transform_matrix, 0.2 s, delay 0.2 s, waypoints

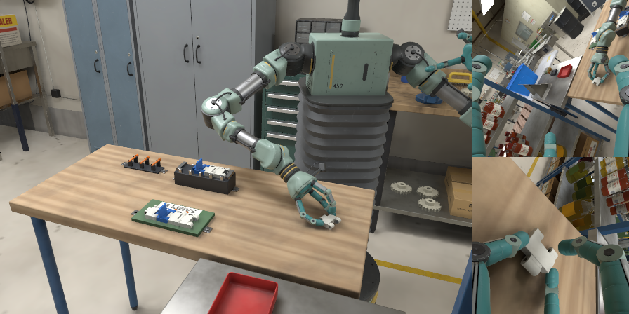R 577 -143 933, 59 64 -49, 80 -41 43, 45, tips 0 -37 146, 16 10 142, -30 20 146. L 377 220 1320, 49 -86 -12, -83 -42 -37, 142, tips 0 82 147, 71 -41 147, -71 -41 147. Base. Camera 1535 -383 1571, -90 -2 -43, -2 100 -1
right matrix: -0.077 0.801 0.594 0.577 0.648 -0.413 0.640 -0.143 0.758 0.434 -0.487 0.933; gripper: 0.045; thumb: 0.000 -0.037 0.146; index: 0.016 0.010 0.142; middle: -0.030 0.020 0.146
left matrix: -0.265 -0.828 0.493 0.377 -0.278 -0.424 -0.862 0.220 0.923 -0.366 -0.117 1.320; gripper: 0.142; thumb: 0.000 0.082 0.147; index: 0.071 -0.041 0.147; middle: -0.071 -0.041 0.147
base: 0.000 0.000 0.000

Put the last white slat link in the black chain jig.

right matrix: 0.205 0.914 0.351 0.535 0.880 -0.329 0.343 -0.178 0.429 0.239 -0.871 0.960; gripper: 0.030; thumb: 0.000 -0.023 0.143; index: 0.015 0.009 0.141; middle: -0.018 0.003 0.141
left matrix: -0.266 -0.828 0.494 0.377 -0.278 -0.424 -0.862 0.220 0.923 -0.367 -0.117 1.321
base: 0.000 0.001 0.000
